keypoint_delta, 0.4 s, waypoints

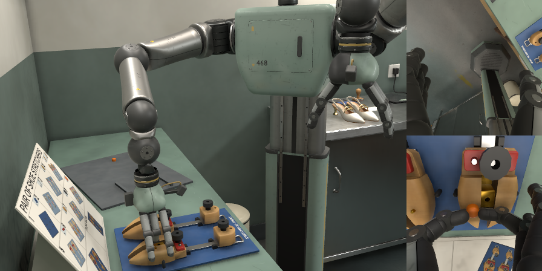R -150 526 881, 1 100 -4, 38 -4 -92, 11, tips 0 -16 128, 23 79 145, 0 12 130, -23 80 144. L 290 222 782, 0 100 0, -89 0 45, 126, tips 0 76 145, 23 -74 147, 0 -74 147, -23 -74 147. Base. Camera 1429, -1 29 96, 100 4 0

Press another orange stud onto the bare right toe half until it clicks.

R500517501505500491497501510t500523483i500499500m500464468r500498501 L499500499501501500501500500 B500500500
